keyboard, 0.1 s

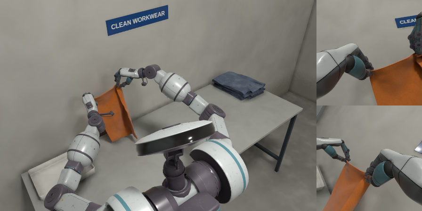R -288 870 1459, -56 80 21, -78 -60 20, 2, tips 18 44 153, 31 62 155, 6 72 156. L -460 916 1377, -19 40 90, 47 84 -27, 0, tips 20 -48 153, 31 -62 155, 7 -60 154. Base. Camera 2176, -3 58 81, 100 4 0

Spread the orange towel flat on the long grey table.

R> a4 f1 w5 i1 q2 l2 x2 L> d7 f7 s9
